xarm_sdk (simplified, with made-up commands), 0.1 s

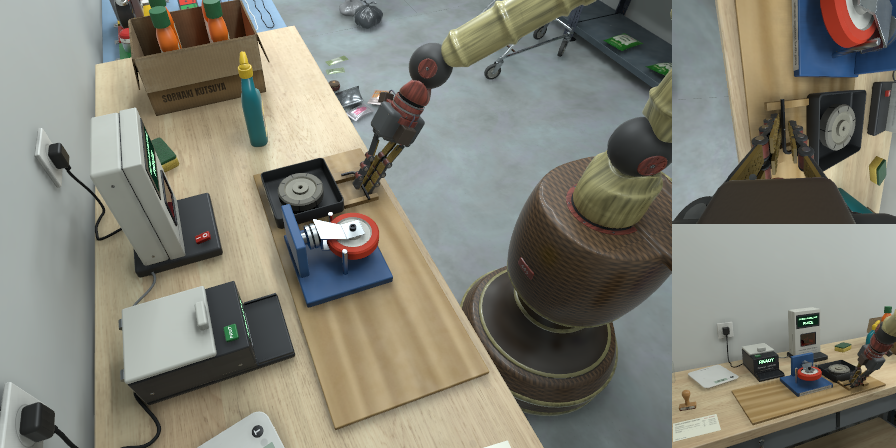R 612 -163 35, 50 6 -86, 86 -1 50, 14. Camera 890 508 754, -19 -61 -77, -94 33 -3
arm.set_servo_cartesian([611.5, -163.2, 35.0, 149.7, -3.4, 91.2])
arm.set_gripper_position(88)

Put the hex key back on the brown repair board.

arm.set_servo_cartesian([609.8, -163.3, 39.4, 149.6, -3.5, 91.2])
arm.set_gripper_position(90)
